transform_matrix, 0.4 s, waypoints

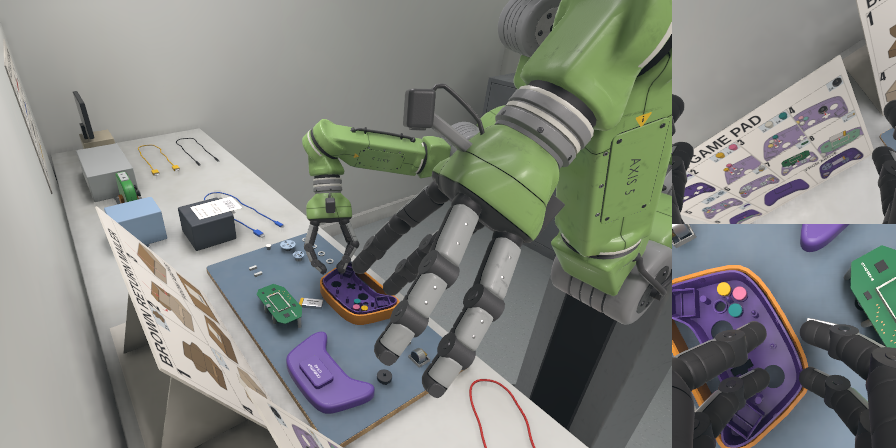R 500 -113 93, 6 49 -87, 99 -12 0, 21, tips 18 -19 146, 18 19 147, -18 18 147, -18 -19 147. L 554 361 401, 64 12 -76, -16 -94 -29, 126, tips 18 74 147, 18 -74 147, -18 -74 147, -18 74 147. Base. Camera 654 596 622, -19 -84 -51, -98 22 0
right matrix: 0.110 0.992 0.057 0.500 0.864 -0.124 0.489 -0.113 0.492 -0.005 -0.871 0.093; gripper: 0.021; thumb: 0.018 -0.019 0.146; index: 0.018 0.019 0.147; middle: -0.018 0.018 0.147; ring: -0.018 -0.019 0.147
left matrix: 0.751 -0.161 0.641 0.554 -0.307 -0.944 0.121 0.361 0.585 -0.288 -0.758 0.401; gripper: 0.126; thumb: 0.018 0.074 0.147; index: 0.018 -0.074 0.147; middle: -0.018 -0.074 0.147; ring: -0.018 0.074 0.147
base: 0.000 0.000 0.000

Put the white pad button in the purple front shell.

right matrix: 0.536 0.800 0.270 0.548 0.715 -0.600 0.359 -0.185 0.449 0.000 -0.894 0.093; gripper: 0.022; middle: -0.018 0.019 0.147; ring: -0.018 -0.018 0.147
left matrix: 0.751 -0.161 0.640 0.554 -0.306 -0.944 0.122 0.361 0.585 -0.288 -0.758 0.401
